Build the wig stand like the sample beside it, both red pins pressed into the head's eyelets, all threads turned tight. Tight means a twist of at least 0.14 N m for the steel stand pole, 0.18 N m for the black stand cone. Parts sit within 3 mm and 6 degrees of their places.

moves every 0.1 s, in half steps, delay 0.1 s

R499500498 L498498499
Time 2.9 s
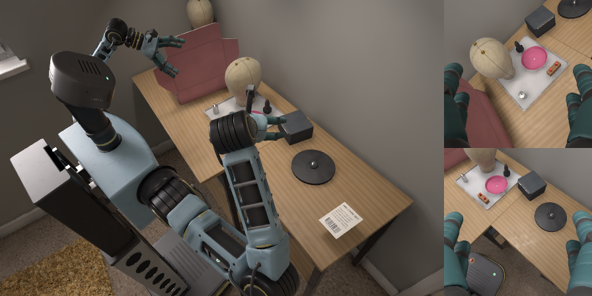C550 R503623370521567571596501471112t519434631i519566631m481566631r481434631e502643281 L437633477578562508481536409112t519566631i519434631m481434631r481566631e335648471

R499494498 L498494499
R498482499e500482500 L499482498e500484500
R498464499e500464500 L499464498e498464499
R498446499e500446500 L499446498e500448500
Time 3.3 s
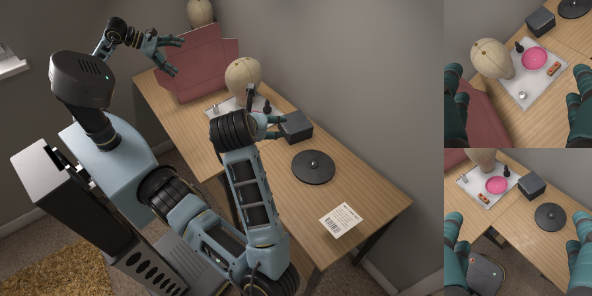C550 R504622370521567571596501471112t519434631i519566631m481566631r481434631e502643281 L437632477578562508481536409112t519566631i519434631m481434631r481566631e335648471

R497434497e500436500 L496434499e507442504
R499436498e500438500 L498438499e509448505
R499440498e500440500 L498440499e507450504
R498448499e498448499 L499448498e504452501
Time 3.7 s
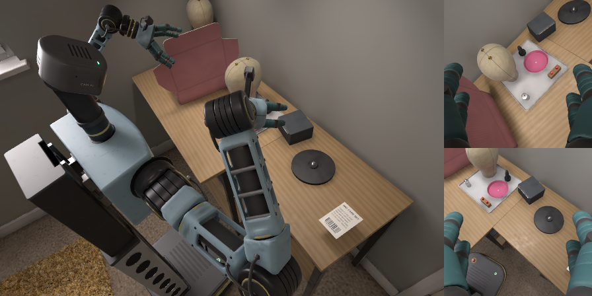C550 R503611370521567571596501471112t519434631i519566631m481566631r481434631e502632281 L437621477578562508481536409112t519566631i519434631m481434631r481566631e336638471

R498448499e500448500 L499448498e500448500
R498450499e500452500 L499450498e498448499
R499460498e500462500 L498458499e491450495
R499476498e500478500 L498474499e487466494
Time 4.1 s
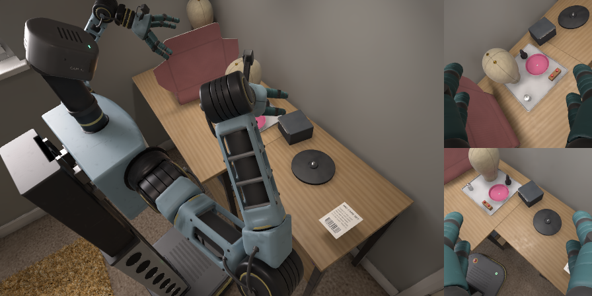C550 R503602370521567571596501471112t519434631i519566631m481566631r481434631e502623281 L437613477578562508481536409112t519566631i519434631m481434631r481566631e336630472

hold
hold
hold
hold
L499498496496500499500
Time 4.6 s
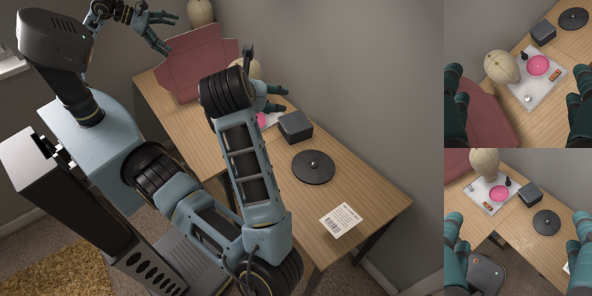C550 R504601370521567571596501471112t519434631i519566631m481566631r481434631e502621281 L437611477578562508481536409112t519566631i519434631m481434631r481566631e335625471

L504494487489500495500
L512488472474498490500e504498501
L521480456455496482500
L530472442434496478500e502500501
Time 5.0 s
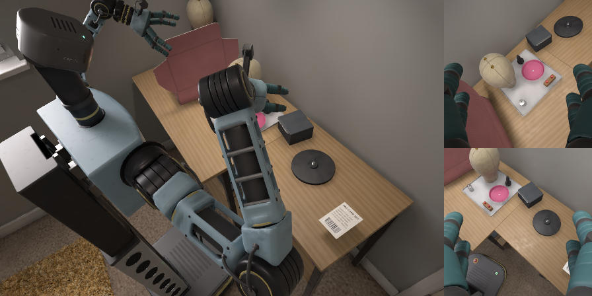C550 R503601370521567571596501471112t519434631i519566631m481566631r481434631e502621281 L438609474580559503483528406112t519566631i519434631m481434631r481566631e335626471

L533458431412494474500e502504501
L533442424389494473500e500506500
L532424422366494474500e502510501
L526404428344496478500e500512500
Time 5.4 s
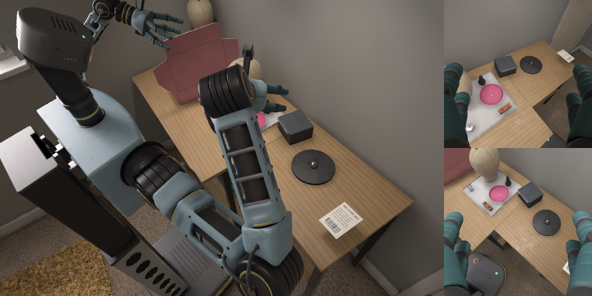C550 R504601370521567571596501471112t519434631i519566631m481566631r481434631e502621281 L444602462588542479487479403112t519566631i519434631m481434631r481566631e335626471

L521386446323498484500e502514501
L512372472304504491500e506512500
L508368507287510499500e508512500
L505374547273520505500e508516500
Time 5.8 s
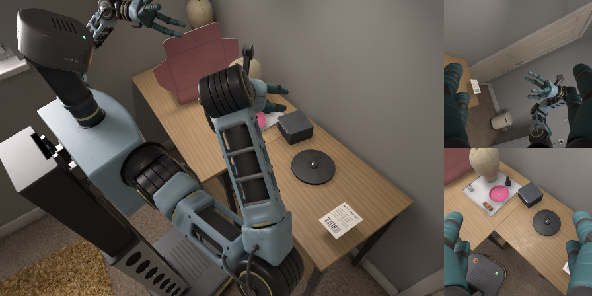C550 R504600370521567571596501471112t519434631i519566631m481566631r481434631e502621281 L448582453591498458484406469112t519566631i519434631m481434631r481566631e336627471

L503394589262528508500
L505422629253536507500
L509460659246542505500
L515504678235546498500
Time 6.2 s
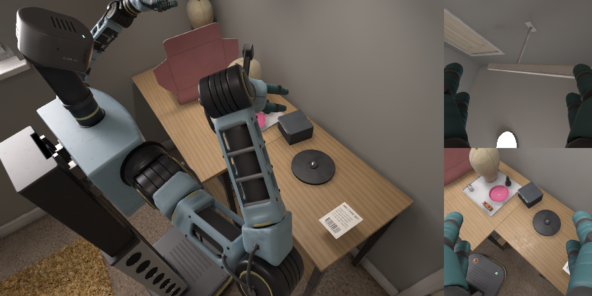C550 R504601370521567571596501471112t519434631i519566631m481566631r481434631e502621281 L449563469587453482494454588112t519566631i519434631m481434631r481566631e336629471

L522554676231546492500e523522507
L533610654230540490500e529522509
L540658610237532492500e531520509
L542694556248520499500e535520508
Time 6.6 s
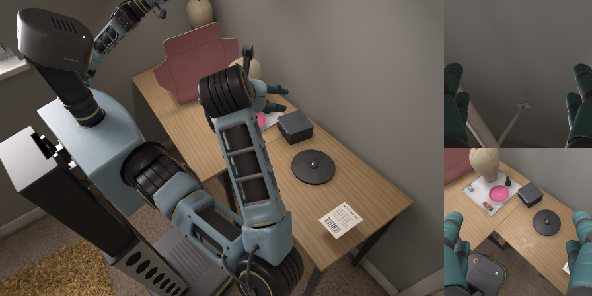C550 R504601370521567571596501471112t519434631i519566631m481566631r481434631e502621281 L453573499587464534519587545112t519566631i519434631m481434631r481566631e340632472

L534708500265510511500e533518508
L518706453286500523500e531512507
L494684438319484533500e525508507
L466652452359468539500e519504506
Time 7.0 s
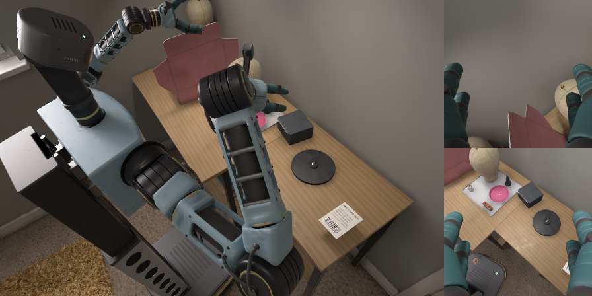C550 R504601370521567571596501471112t519434631i519566631m481566631r481434631e502621281 L459609500589525537515561422112t519566631i519434631m481434631r481566631e344636473

L445618481396456542500e515502505
L435590501426452538500e510500503
R496498499 L437568508448454534500e510502503
L446550507462460528500e510502503
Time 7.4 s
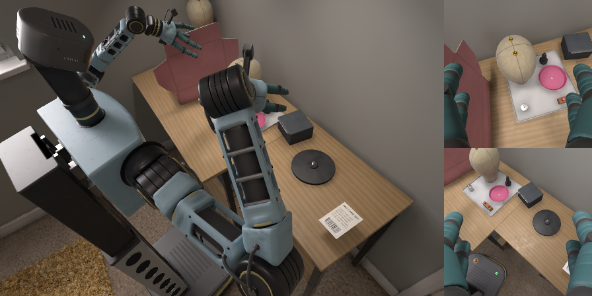C550 R504601370521567571596501471112t519434631i519566631m481566631r481434631e502621281 L450631496571564528529510405112t519566631i519434631m481434631r481566631e346636474

L459532504475470522500e510502503
L472518502485480514500
L485508502
hold
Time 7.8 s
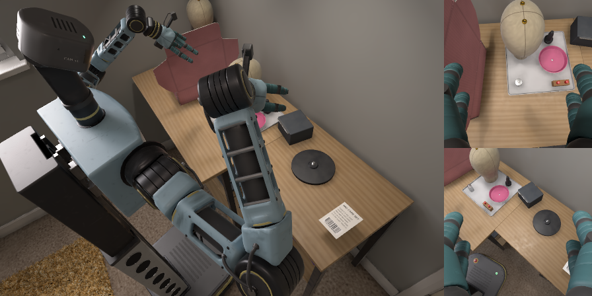C550 R503600370521567571596501471112t519434631i519566631m481566631r481434631e502620281 L443637496558576528544500410112t519566631i519434631m481434631r481566631e347636474

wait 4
L497498497
hold
hold
hold
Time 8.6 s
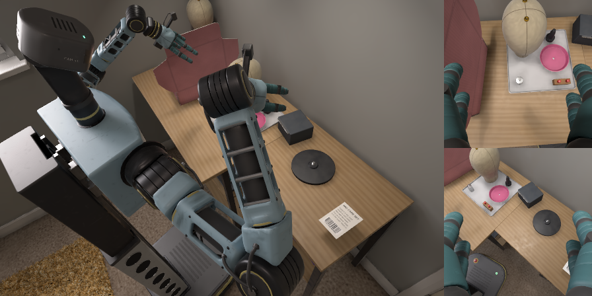C550 R503600370521567571596501471112t519434631i519566631m481566631r481434631e502621281 L443637496557577529545500411112t519566631i519434631m481434631r481566631e347636474

L498498499
B501497498
B504487492
B507475485
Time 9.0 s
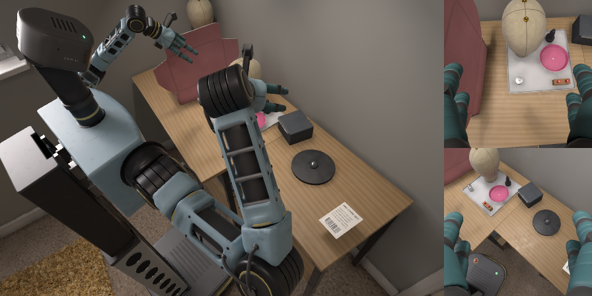C550 R504600370522567571596500471112t519434631i519566631m481566631r481434631e502621281 L444637496558577528545500410112t519566631i519434631m481434631r481566631e348636474

B511462477
B514452471
B516443467
B516439464
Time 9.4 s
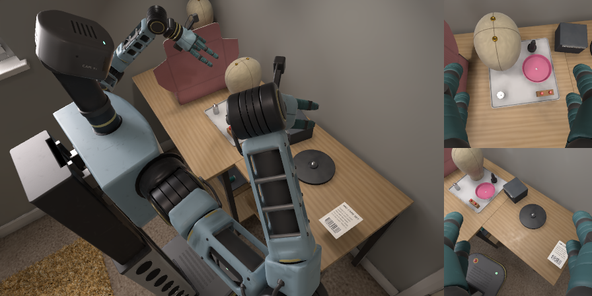C550 R520600353526567569593501464112t519434631i519566631m481566631r481434631e510621267 L469637484559577524538500408112t519566631i519434631m481434631r481566631e368636469

B516437462
B516439463
B516443466
B514450470
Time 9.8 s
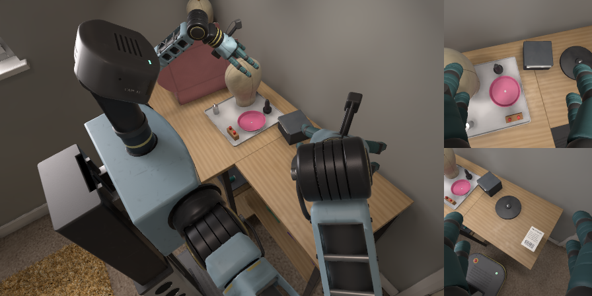C550 R541600326533567566589501454112t519434631i519566631m481566631r481434631e522621242 L504637461561577518528500404112t519566631i519434631m481434631r481566631e402636458

B512459475
B508470482
B505483489
hold
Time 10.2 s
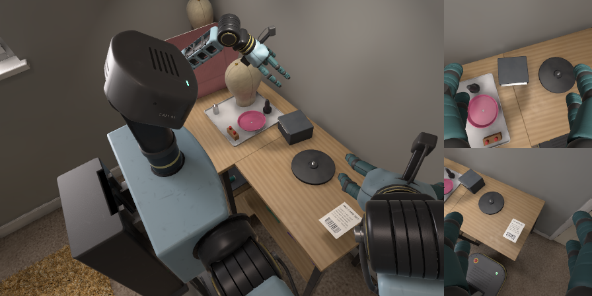C550 R554601307538567564586501449112t519434631i519566631m481566631r481434631e530620224 L526637445562577514522500402112t519566631i519434631m481434631r481566631e426636448

hold
hold
hold
hold
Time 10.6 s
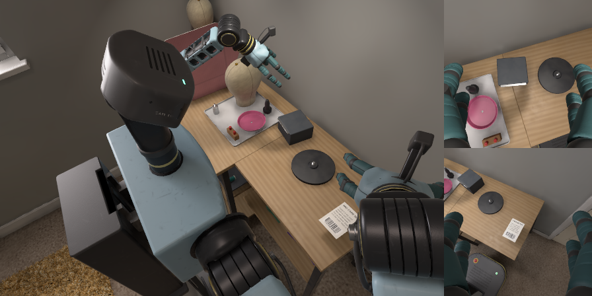C550 R553600309538567563586500448112t519434631i519566631m481566631r481434631e530620222 L525637446563577514522500402112t519566631i519434631m481434631r481566631e428636447

hold
hold
hold
hold
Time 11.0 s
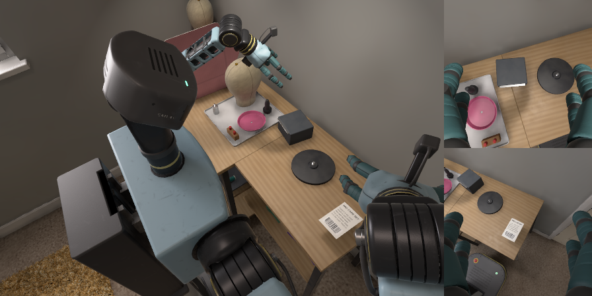C550 R554600307538567564586501448112t519434631i519566631m481566631r481434631e530621222 L526637445563577514521500402112t519566631i519434631m481434631r481566631e428636447

hold
hold
hold
L489512503500494500500t500489500i500511500m500511500r500489500
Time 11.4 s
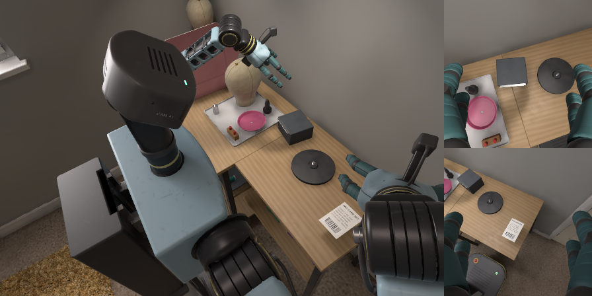C550 R553600308538567564586501448112t519434631i519566631m481566631r481434631e530620222 L526637445563577514521500402112t519566631i519434631m481434631r481566631e428636447

L477526508500488500500t500488500i500512500m500512500r500488500
L462546514500476500500t500489500i500511500m500511500r500489500
L453560517500466500500t500489499i500511499m500510499r500489499
L446572521500458500500t500489500i500511500m500511500r500489500
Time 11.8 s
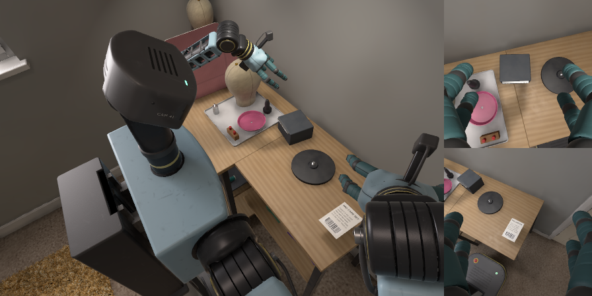C550 R553600308538567564586501448112t519434631i519566631m481566631r481434631e530621222 L522642447561577519530500405092t519554631i519446631m481446631r481554631e423636447

L443576523500454500500t500489500i500511500m500511500r500489500
L441580524500454500500t500488500i500512500m500512500r500488500
L441580522500454500500t500488500i500511500m500511500r500489500
L441580522500454500500t500488500i500511500m500511500r500489500
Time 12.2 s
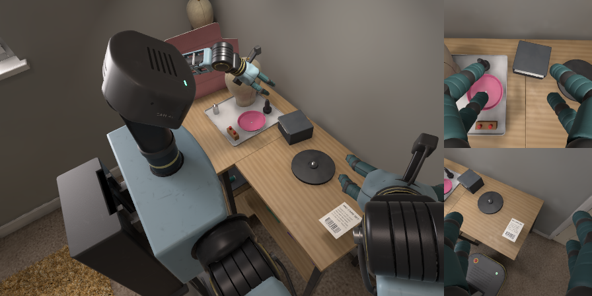C550 R553600308538567564586501448112t519434631i519566631m481566631r481434631e530621222 L513655451554577535554500416064t519539631i519459631m481459631r481541631e410631445

L441578522500452500500t500488500i500512500m500512500r500488500
L441578524499452502500t500488500i500512500m500512500r500488500
L441578524499452502500t500489500i500512500m500512500r500488500
L447574522500456500500t500495500i500511500m500511500r500489500e495528494
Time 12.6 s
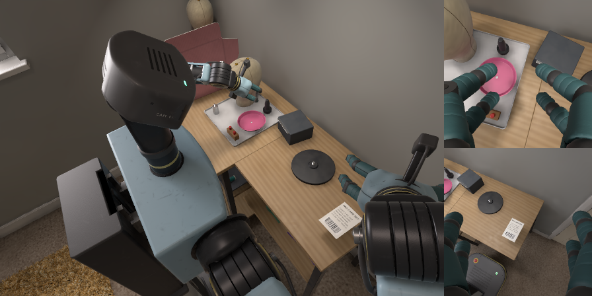C550 R553600308538567564586501448112t519434631i519566631m481566631r481434631e530620222 L503669456542577548575500434036t519524631i519472631m481472631r481528631e405623444

L448572520500458500500t500496500i500506500m500506500r500494500e490570484
L447570522500458500500i500502499m500502499r500498499e486608471
L442574526502454501500t500493498i500508497m500508497r500492497e484628456
L439578528502452501500t500499500i500502500m500502500r500498500e486632442
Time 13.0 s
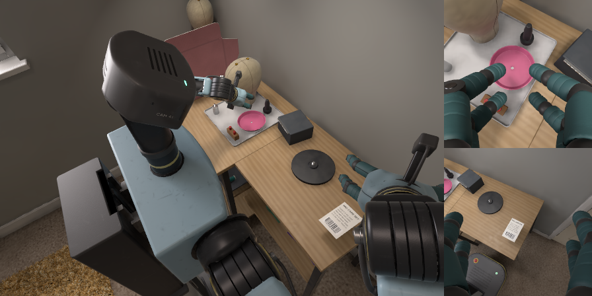C550 R553600308538567564586501448112t519434631i519566631m481566631r481434631e530620222 L494682460529577557589499455023t519519631i519480631m481479631r481520631e403631442

L440580526502450501500t500501500e492628431
L441580524499452502500e495616425
L445576523499454502500e502602425
L452568519499462502500e504584430
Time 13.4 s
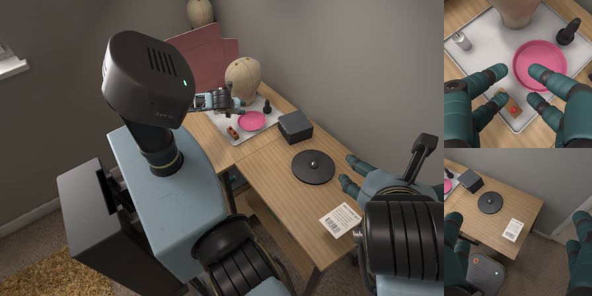C550 R553600308538567564586501448112t519434631i519566631m481566631r481434631e530620222 L484695465512577563598499482021t519518631i519482631m481481631r481518631e401652431

L460556515502470501500e504564439
L472538510502482501500e503544455
hold
hold
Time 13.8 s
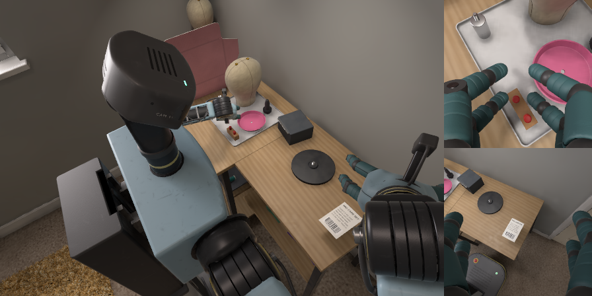C550 R553600308538567564586501448112t519434631i519566631m481566631r481434631e530620222 L477704467501577564600500499021t519519631i519481631m481481631r481519631e401664420

L498500499
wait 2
L498506499e503508490
L499518498e506520475
L499538498e509534457
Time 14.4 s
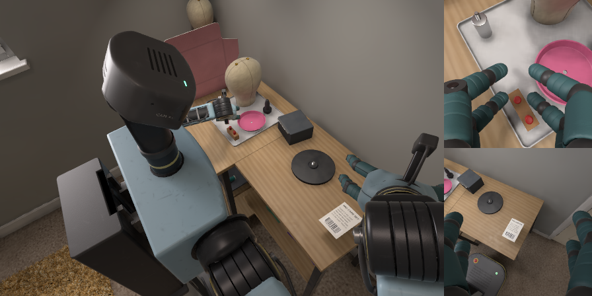C550 R553600308538567564586501448112t519434631i519566631m481566631r481434631e530620222 L477705467501576564600500499021t519519631i519481631m481481631r481519631e401666419

L499556496e513544441
L497562497e515546438
L497554497e516540440
L497536497e513526458
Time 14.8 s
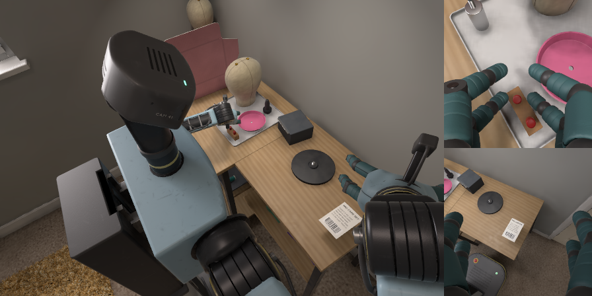C550 R553600308538567564586501448112t519434631i519566631m481566631r481434631e530620222 L477713467500577564600500499021t519519631i519481631m481481631r481519631e403672411

hold
hold
hold
Lm500501500
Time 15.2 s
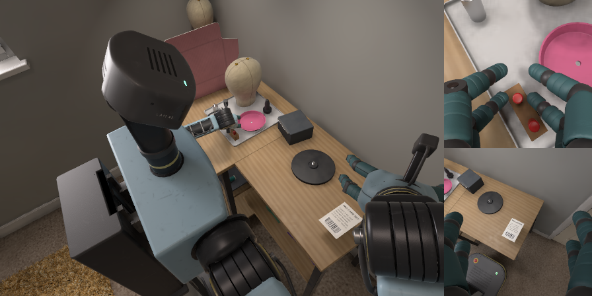C550 R553600308538567564586501448112t519434631i519566631m481566631r481434631e530620222 L477718467500577564600500499021t519519631i519481631m481481631r481519631e405675405

Lm500516495r500484495
Lm500518493r500482493
Lm500517493r500483493
Lm500517492r500483492
hold
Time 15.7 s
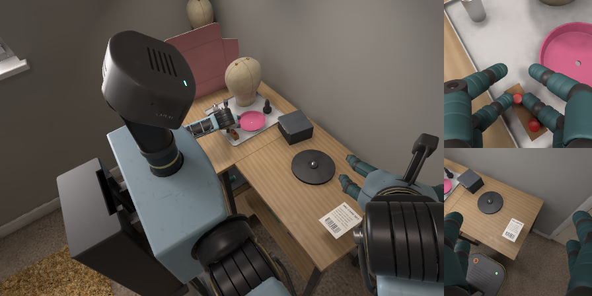C550 R553600308538567564586501448112t519434631i519566631m481566631r481434631e530620222 L477718467501577564600500499021t519519631i519481631m481488629r481512630e405675405

hold
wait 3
L500482500e506508487
L500462500e513514477
L501432502e524522470
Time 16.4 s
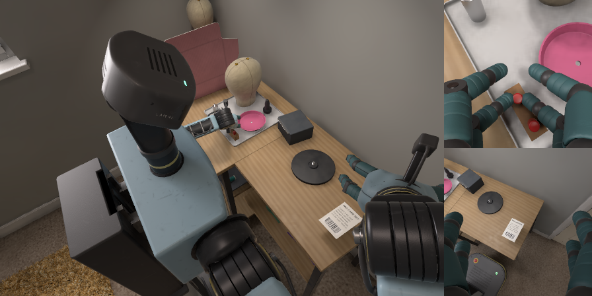C550 R553600308538567564586501448112t519434631i519566631m481566631r481434631e530620222 L477717467501577564600500499021t519519631i519481631m481488629r481512629e405676405

L504408507500504500500e527516487
L511388520500510500500e526504518
L520380531500518500500e525492547
L527378542500522500500e531484564
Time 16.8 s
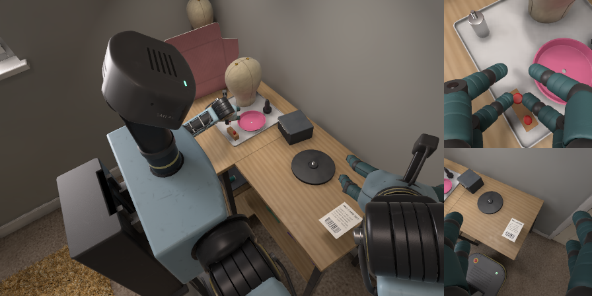C550 R553600307538567564586501448112t519434631i519566631m481566631r481434631e530620222 L478703468502577564600500497021t519519631i519481631m481488629r481512629e409678402

L531380549500524500500e537478572
L533382556500524500500e541468579
L534386560502524501500e537458586
L537390565502526499500e539452585
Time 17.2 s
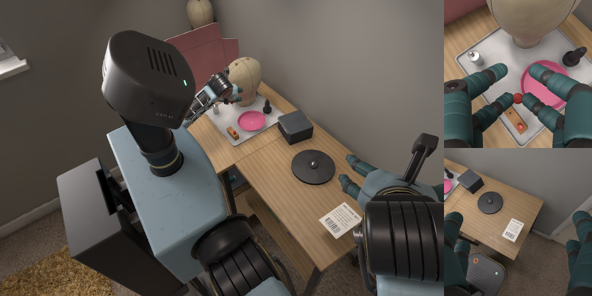C550 R553600308538567564586501448112t519434631i519566631m481566631r481434631e530620222 L483683476511577563599500483021t519519631i519481631m481488629r481512629e415675414

L537394572501526498500e543448580
L538404582501526498500e548444571
L537412591501526498500e547440564
L538428601501524498500e547440558
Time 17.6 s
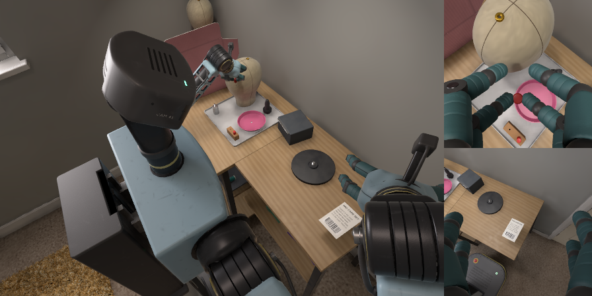C550 R553600308538567564586501448112t519434631i519566631m481566631r481434631e530620222 L490665488520577561595500469021t519519631i519481631m481488629r481512629e422666428

L539442608501524498500
L537460612501522498500
L534474608502520499500
L525486589
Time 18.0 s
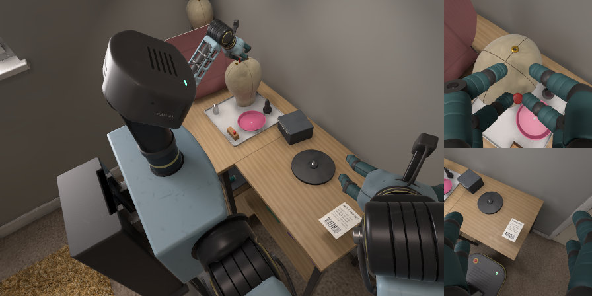C550 R553600308538567564586501448112t519434631i519566631m481566631r481434631e530621222 L497654506528577556590500455021t519519631i519481631m481488629r481512629e431655438

L518496566502508499500
L510500536
hold
hold
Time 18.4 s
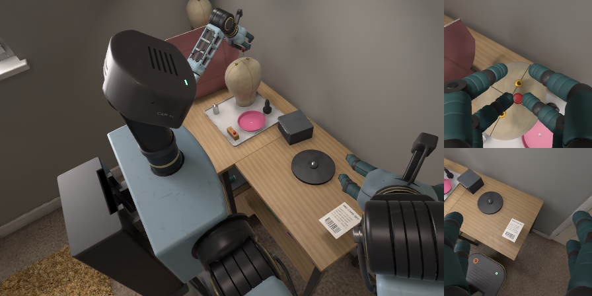C550 R553600308538567564586501448112t519434631i519566631m481566631r481434631e530621222 L501652519532577555587499450021t519519631i519481631m481488629r481512629e437649442

hold
hold
L498500499
L503502505
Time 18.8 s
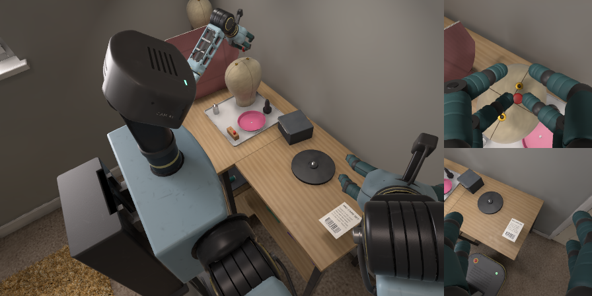C550 R553600308538567564586501448112t519434631i519566631m481566631r481434631e530621222 L501653520532577555586500450021t519519631i519481631m481488629r481512629e437649442

L512508516
L518518522
L518528522
L512532516
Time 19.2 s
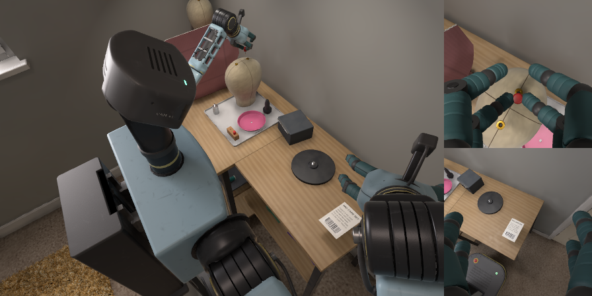C550 R553600308538567564586501448112t519434631i519566631m481566631r481434631e530621222 L504655523532577555586500450021t519519631i519481631m481488629r481512629e440648442

L506530508
L499522502
hold
hold
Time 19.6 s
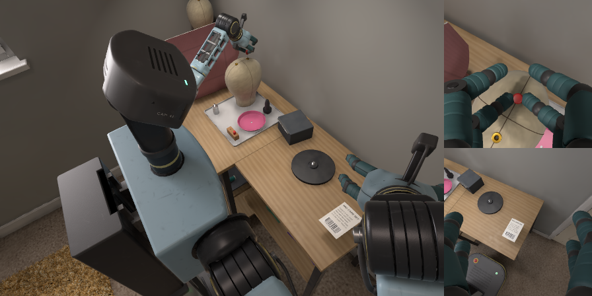C550 R553600308538567564586501448112t519434631i519566631m481566631r481434631e530621222 L505660524532577555586500450021t519519631i519481631m481488629r481512629e441649441

L499500498
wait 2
L499502498
L497506497
L497508497
